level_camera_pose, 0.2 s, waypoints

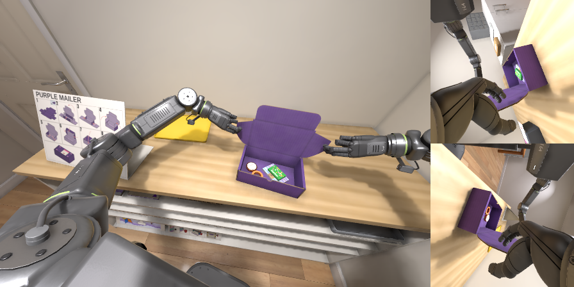R 400 347 343, -29 53 80, -94 0 -35, 43, tips 13 12 104, 20 67 105, 5 67 105, -8 34 55, -18 33 50. L 74 347 457, 73 53 43, -50 0 86, 43, tips 12 -11 104, 20 -67 105, 5 -67 105, -9 -34 55, -18 -33 50. Base. Camera 507, 0 70 72, 100 0 0
R600587336471553580406500465043t500500500i500500500m500500500r500500500l500500500 L518587364573553543450500586043t500500500i500500500m500500500r500500500l500500500 B500500500

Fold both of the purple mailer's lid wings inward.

R595588337471553580406500465033t500506500i500495500m500495500r500499500l500500499 L523587363573553543450500586034t500495500i500505500m500505500
